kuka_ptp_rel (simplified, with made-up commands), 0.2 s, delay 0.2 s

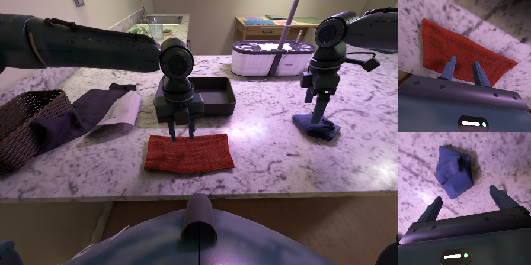R joints 121 46 -126 83 106 -92 139, 496 -352 998, -11 -19 -97, -94 33 4, 110. L joints 110 22 -106 103 108 -80 88, 409 48 967, -3 1 -100, 20 -98 -2, 40. Torso joints 357. Base. Head 0 46. Camera 110 0 1286, 70 0 -72, 0 -100 0

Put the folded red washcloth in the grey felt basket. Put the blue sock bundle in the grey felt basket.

R: PTP_REL {A1 -0.38, A2 0.81, A3 -0.21, A4 -0.58, A5 -0.99, A6 0.61, A7 -0.78}
L: PTP_REL {A1 -0.36, A2 -0.27, A3 0.22, A4 0.50, A5 -0.77, A6 0.50, A7 -1.38}
